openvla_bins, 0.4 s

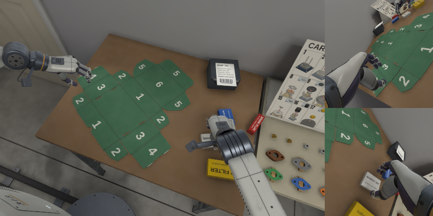R 180 99 708, 13 48 87, -3 -87 49, 63, tips 15 8 124, 24 85 125, 6 86 126, -10 40 66, -22 39 59. L -323 -107 801, 22 42 88, -94 33 8, 43, tips 15 -18 124, 24 -76 125, 6 -76 125, -10 -40 67, -22 -39 60. Camera 1513, 1 -49 -87

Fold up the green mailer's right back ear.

64 106 132 146 88 93 127 128 134 128 128 120 128 128 121 127 128 128 128 128 128 128 128 137 143 128 128 128 114 128 128 128 128 128 128 128 128 128 128 128 128 128 128 128
